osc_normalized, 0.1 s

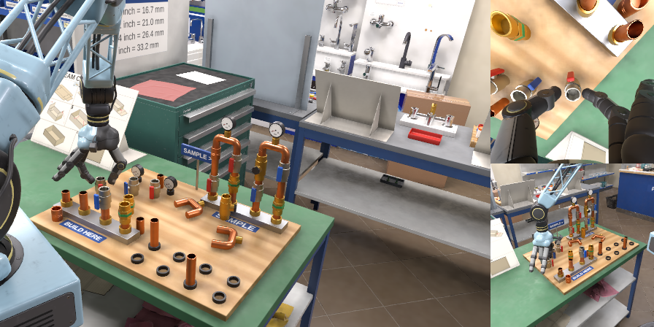R 531 560 77, -1 -1 -100, -78 63 0, 38, tips 0 -32 175, 30 121 161, 0 28 177, -30 124 157. Base. Camera -1 -558 718, 65 63 -42, 72 -69 9

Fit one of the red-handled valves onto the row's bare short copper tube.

[0.000, 0.000, 0.000, 0.000, 0.000, 0.000, 0.62, 0.000, -0.057, 0.019, 0.000, 0.018, -0.018, 0.000, 0.076, 0.028, 0.000, 0.031, -0.031, 0.000, 0.000, 0.000]
